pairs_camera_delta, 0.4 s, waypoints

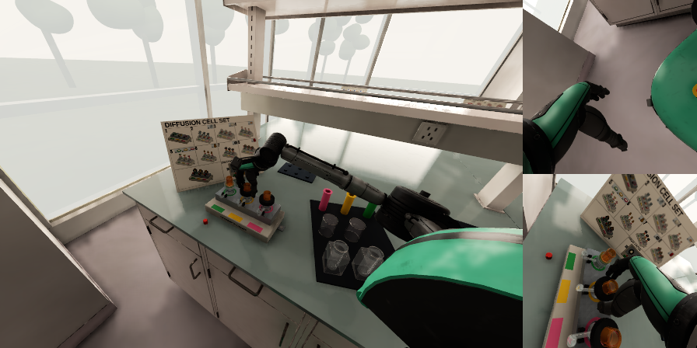R -50 52 618, -3 84 54, -60 -45 66, 55, tips 15 11 124, 24 81 126, 7 81 125, -9 43 56, -22 42 51. L -359 861 339, -12 92 36, 47 37 -80, 96, tips 15 12 123, 21 -106 124, 4 -106 125, -13 -107 122, -28 -104 102. Base. Head -32 28. Camera 1344, 5 -84 -54

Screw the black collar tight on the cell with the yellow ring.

R: position x=+0 y=+0 z=+0 rotation rx=+2.6 ry=-43.7 rz=-27.4 grip=-1 thumb thumb_x=+0 thumb_y=+1 thumb_z=+0 index index_x=+0 index_y=+0 index_z=+0 middle middle_x=+0 middle_y=+0 middle_z=+0 ring ring_x=-1 ring_y=-2 ring_z=+6 little little_x=+0 little_y=-2 little_z=+5 | L: position x=+0 y=+0 z=+0 | base forward=+0 left=+0 turn_left=+0.0
